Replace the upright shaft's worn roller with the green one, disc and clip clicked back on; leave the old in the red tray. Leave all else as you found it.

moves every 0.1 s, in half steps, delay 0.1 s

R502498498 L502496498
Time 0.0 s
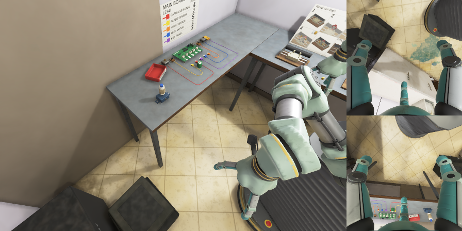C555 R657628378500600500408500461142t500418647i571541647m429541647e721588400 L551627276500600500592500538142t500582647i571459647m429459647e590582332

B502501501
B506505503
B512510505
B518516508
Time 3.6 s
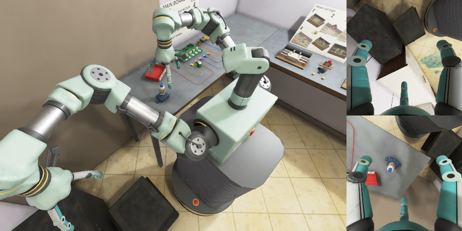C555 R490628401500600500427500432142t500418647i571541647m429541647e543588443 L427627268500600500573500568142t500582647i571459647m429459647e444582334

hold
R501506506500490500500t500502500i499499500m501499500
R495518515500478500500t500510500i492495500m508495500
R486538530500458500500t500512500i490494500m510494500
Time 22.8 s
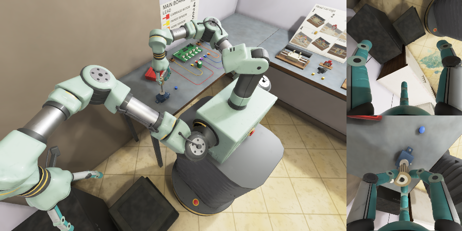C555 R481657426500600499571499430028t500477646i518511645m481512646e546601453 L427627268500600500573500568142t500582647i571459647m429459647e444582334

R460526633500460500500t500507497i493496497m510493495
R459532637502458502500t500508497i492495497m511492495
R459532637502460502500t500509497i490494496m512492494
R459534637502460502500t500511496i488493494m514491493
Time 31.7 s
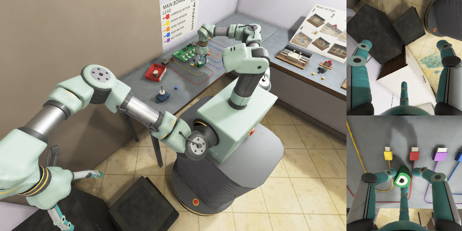C555 R549689505500600500596500528037t500473647i524514647m478512647e610618472 L427627268500600500573500568142t500582647i571459647m429459647e444582334

Rt500507498i491495497m507496497
Rt500512495i485492493m515491493
R502494498t500509497i490494496m511494496
R502480498t500508497i491495496m510494496
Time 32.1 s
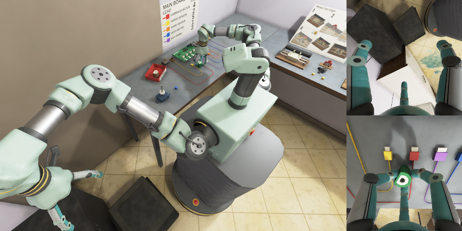C555 R549689505500600500596500528029t500477646i520511646m480511646e610618472 L427627268500600500573500568142t500582647i571459647m429459647e444582334

R500460498
R500426498t500507497i492495496m509494496
R500396498t500506498i493496497m508495497
R497370493
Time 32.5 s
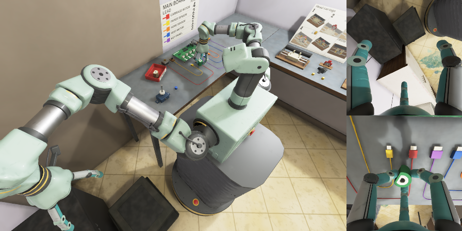C555 R549683505500600500596500528029t500477646i520511646m480511646e610616471 L427627268500600500573500568142t500582647i571459647m429459647e444582334

R491358484500504500500i494497498m507496497
R473366460500512500500t500505498
R454386436500524500500i495497498
R432420409500532500500m506496498
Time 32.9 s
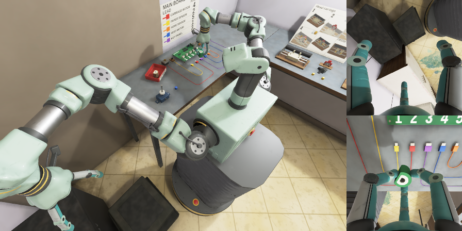C555 R547664503500600500597500525029t500477646i520511646m480511646e610607469 L427627268500600500573500568142t500582647i571459647m429459647e444582334

R417452392500540500500
R409478382498542500500
R408490378498546500500
R408496376498546500500
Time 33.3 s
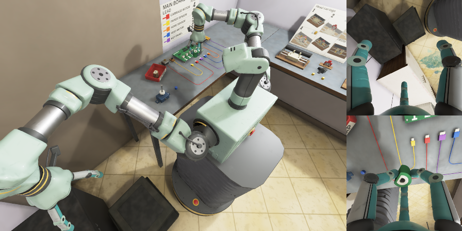C555 R534656487500600500600500505030t500477646i520511646m480512646e604601468 L427627268500600500573500568142t500582647i571459647m429459647e444582334

R408498376500546500500
R407498374500546500500
R407498374500546500500t500504498i496498498
R406498376500546500500m505496497
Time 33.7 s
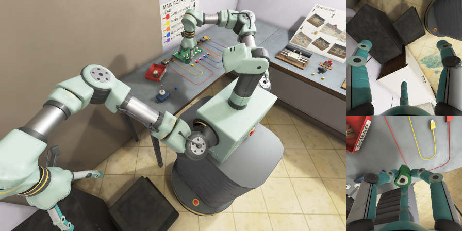C555 R520656469500600500598500482030t500477646i520511646m480512646e592600468 L427627268500600500573500568142t500582647i571459647m429459647e444582334

R408498376500546502500
R408498378500546502500t500505498i494497498m507495497
R408498376498546502500t500508498i491495497m510494496
R408498376498546502500t500509497i489494496m512493495
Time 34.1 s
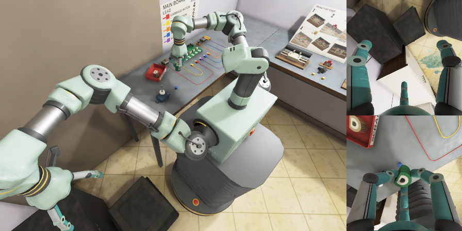C555 R505656451500600500591500459030t500477646i520511646m480511646e576600466 L427627268500600500573500568142t500582647i571459647m429459647e444582334

R408498378498546502500t500510496i489494495m512492494
R411498381500544500500t500509497i490494496m511493495
R416498388500542500500t500507497i492495497m509494496
R433504407500534500500i493496497m508494496
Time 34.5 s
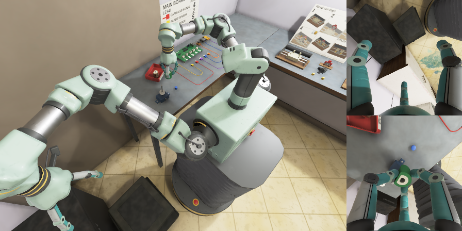C555 R490656433501600500579500439029t500478646i520511646m481511646e558600460 L427627268500600500573500568142t500582647i571459647m429459647e444582334

R452508431500524502500t500506498m507495497
R473508460500514502500t500505498i494497498
hold
hold
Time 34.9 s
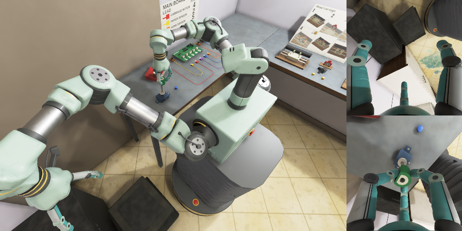C555 R482657423500600500570500429029t500477646i520511646m481511646e547601453 L427627268500600500573500568142t500582647i571459647m429459647e444582334

hold
Ri495497498m506496498
hold
hold
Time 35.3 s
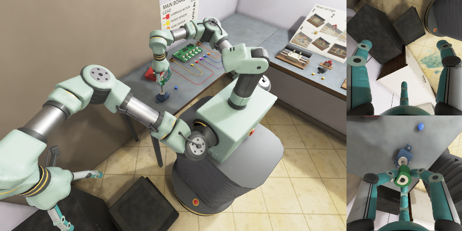C555 R482657422500600500570500428030t500477646i520511646m480511646e546601453 L427627268500600500573500568142t500582647i571459647m429459647e444582334

hold
Rt500505498m506496497
R504498501i496497498
R505498503t500504498
hold
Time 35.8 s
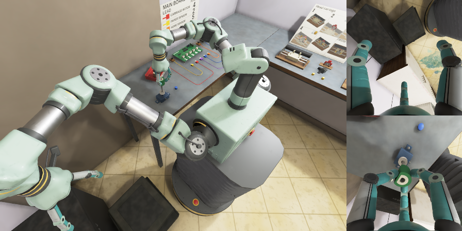C555 R482657422500600500570500429030t500477646i520511646m480511646e546601453 L427627268500600500573500568142t500582647i571459647m429459647e444582334

Rt500506498i494497498
Rt500508497i492496496m508494496
Rt500509497i490494496m510493495
hold
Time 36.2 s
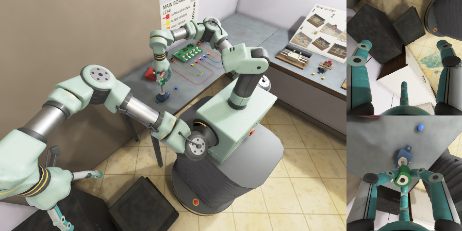C555 R482657423500600500570500429029t500477646i520511646m481511646e546601453 L427627268500600500573500568142t500582647i571459647m429459647e444582334

hold
R502506498500502500500
R501514496500504500500t500508497i492495497m509494496
R501522496
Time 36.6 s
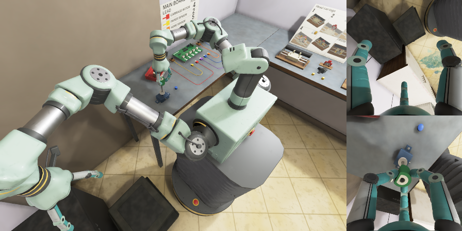C555 R482658422500600500570500428029t500477646i520511646m481511646e546601453 L427627268500600500573500568142t500582647i571459647m429459647e444582334

R501526496t500507497i493496497m508495496
R502536498
R504548499t500506498m508495497
R504558501
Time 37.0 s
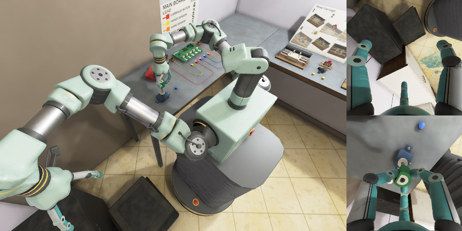C555 R482662422500600500569500427029t500477646i520511646m481511646e545604453 L427627268500600500573500568142t500582647i571459647m429459647e444582334

R504562501
R502556500
R502546498
R502528498i494496498m507495497
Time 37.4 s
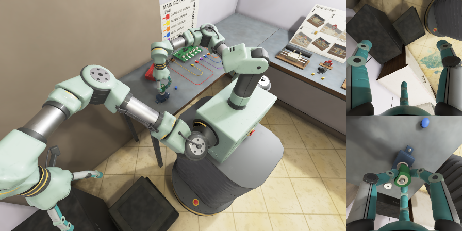C555 R482672422500600500569500427029t500477646i520511646m481511646e544610455 L427627268500600500573500568142t500582647i571459647m429459647e444582334

Ri495497498
Rt500506498
Rt500505498m506496497
hold
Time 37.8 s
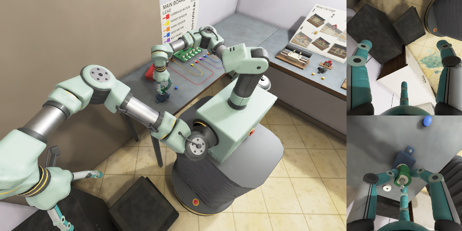C555 R482674422500600500569500427030t500477646i520511646m481511646e544612455 L427627268500600500573500568142t500582647i571459647m429459647e444582334

Ri495497498
R504498501t500504498i496498498m504497498
Rt500501500i499499500m501499500
R504496501t500499500i501500500m499500500
Rt500498500i502501500m498501500
R502494500t500497500i503502500m497502500
R502482500t500496500i504502500m496502500
R502462500t500495500i505503500m495503500
R502432498
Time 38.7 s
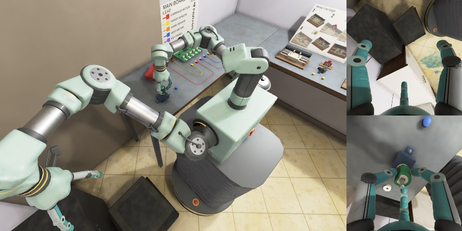C555 R482674422500600500569500427038t500472647i524513646m477513646e544612455 L427627268500600500573500568142t500582647i571459647m429459647e444582334

R497410493i502502500
R475426473t500499500m499501500
R445456448
R421496427
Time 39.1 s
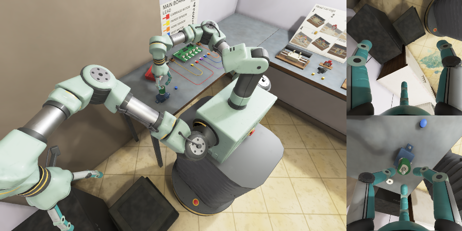C555 R480662421500600500569500427045t500469646i526515646m474515646e544605453 L427627268500600500573500568142t500582647i571459647m429459647e444582334

R406522416
R401538413
R404548416
R422564430
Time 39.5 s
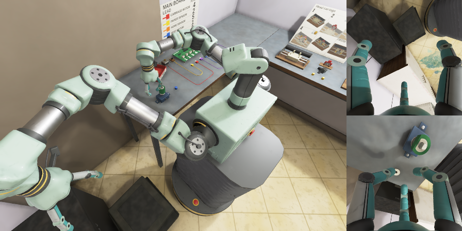C555 R466665409501600500569499427045t500469647i526515646m474515646e531605442 L426627268500600500573500568142t500582647i571459647m429459647e444582334

R443578446
R468580467
R487568485e478558488
R497544495
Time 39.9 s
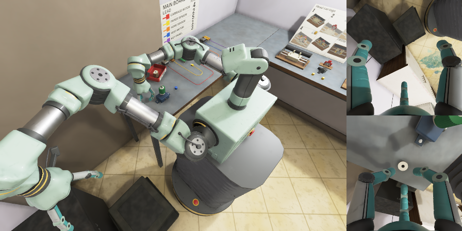C555 R456677401501600500569499427045t500469647i526515646m474515646e520613431 L427627268500600500573500568142t500582647i571459647m429459647e444582334

hold
hold
hold
hold
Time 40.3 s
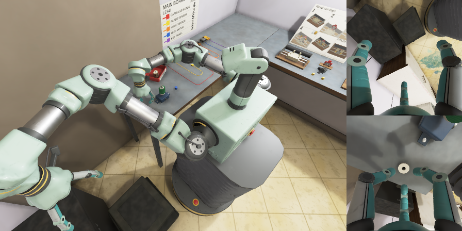C555 R456681400500600500569500427045t500469647i526515646m474515646e519618432 L427627268500600500573500568142t500582647i571459647m429459647e444581334

hold
R504510501
R504524501
R504546501
R504558501
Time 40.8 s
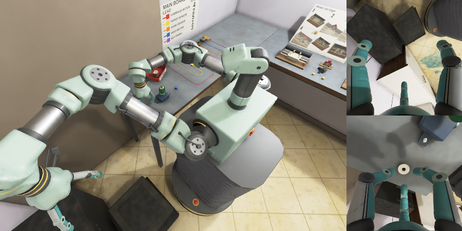C555 R456683400500600500569500427045t500469647i526515646m474515646e519619432 L427627268500600500573500568142t500582647i571459647m429459647e444582334

R504558501
R504546501
R502530500
hold
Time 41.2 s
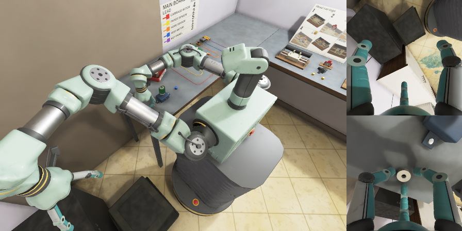C555 R456692401500600500569500427045t500469647i526515646m474515646e519624432 L427627268500600500573500568142t500582647i571459647m429459647e444582334

hold
hold
Rt500504500i497498500m503499500
R504500501i496498500m504498500
Rt500505500
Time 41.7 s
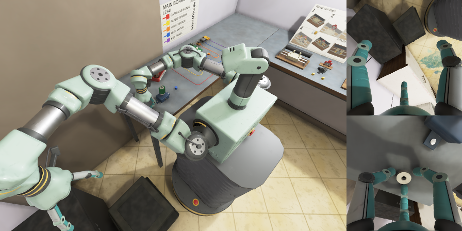C555 R456693401500600500569500427044t500470646i526515646m474515646e519626432 L427627268500600500573500568142t500582647i571459647m429459647e444582334

Rt500505500i496498500m503498500
Rt500502500i499499500m501499500
R504498499t500510496i487492495m513493495
R502486498t500520491i475485486m525485486
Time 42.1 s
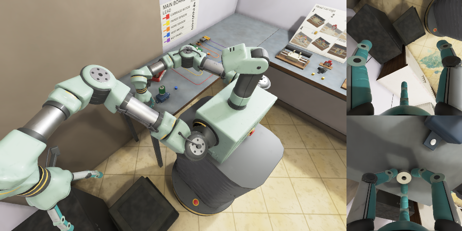C555 R456693401500600500569500427035t500475647i522513646m478513646e519626432 L427627268500600500573500568142t500582647i571459647m429459647e444582334

R502466498t500522489i473484483m527484483
R502430500t500517492i478488487m521488488
R504400501t500516493i480490489m519489489
R505372503t500514494i481491491m518490491
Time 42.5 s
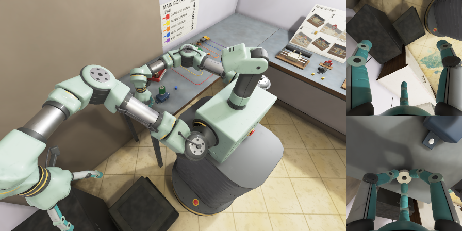C555 R456690401500600500569500427027t500478645i519510645m482510645e519623432 L427627268500600500573500568142t500582647i571459647m429459647e444582334

R511358506i482491491m517490491
R528360522t500513494i483491491m516490491
R551374543t500513495i483491492m516491492
R578410568t500512495i484492492m515491492
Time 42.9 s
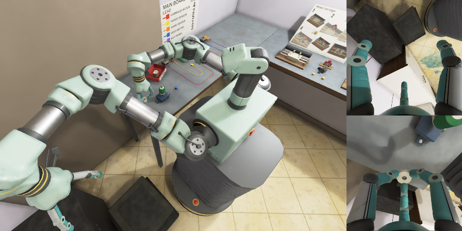C555 R457670402500600500569500427027t500478645i519510645m481511645e521610431 L427627268500600500573500568142t500582647i571459647m429459647e444582334

R599444587
R609474597t500511495i485492493m514492493
R607490597i486492493m513492493e597502597
R589504577m513492494e579512577
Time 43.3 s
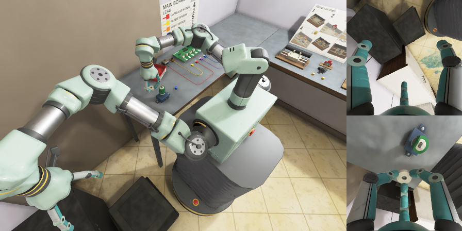C555 R469659413500600500569500427027t500478645i519511645m481511645e534602443 L427627268500600500573500568142t500582647i571459647m429459647e444582334

R565516554t500510496i486493494e555518554
R537516530
hold
hold
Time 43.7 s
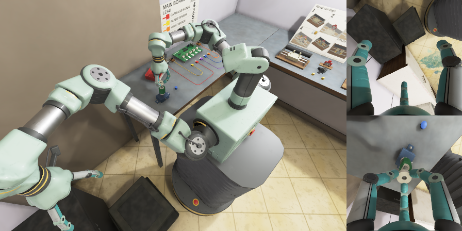C555 R481661423500600500569500427027t500478645i519511645m481511645e545604453 L427627268500600500573500568142t500582647i571459647m429459647e444582334

Ri488493494m512493494
Rt500509496
Ri488494494
Rm511493495
hold
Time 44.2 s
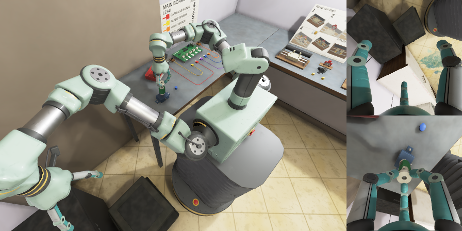C555 R481661423500600500569500427028t500478645i519511645m481511645e545604454 L427627268500600500573500568142t500582647i571459647m429459647e444582334

R504500499
R502506498
R503516496
R501524496
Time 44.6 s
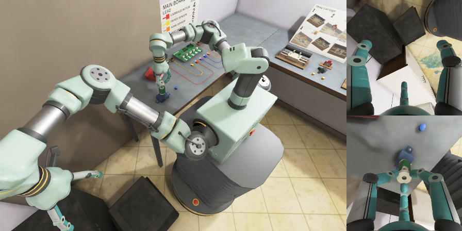C555 R481662423500600500569500427028t500478645i519511645m481510645e545604454 L427627268500600500573500568142t500582647i571459647m429459647e444582334

R503532496i489493494m512493494
R502532498
R504532501
R504522501
